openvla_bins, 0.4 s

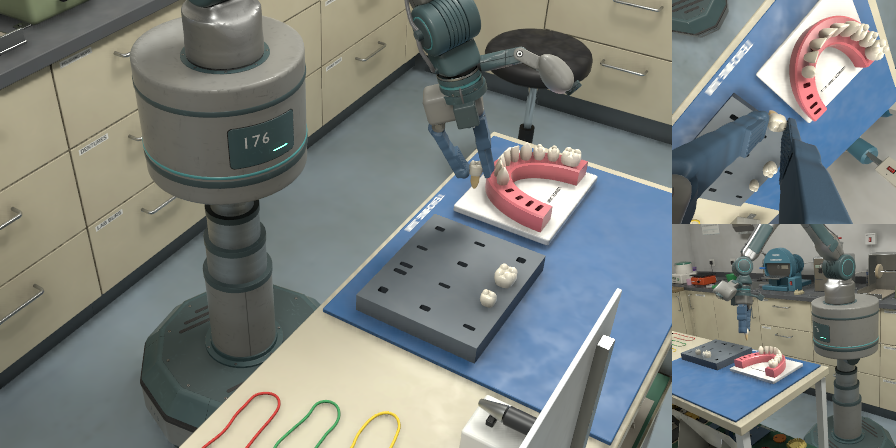R 228 -89 1340, 30 78 55, 95 -18 -27, 20. Base. Camera 1767, 0 -79 -61

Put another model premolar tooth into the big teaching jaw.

154 115 142 128 84 96 37 128 128 128
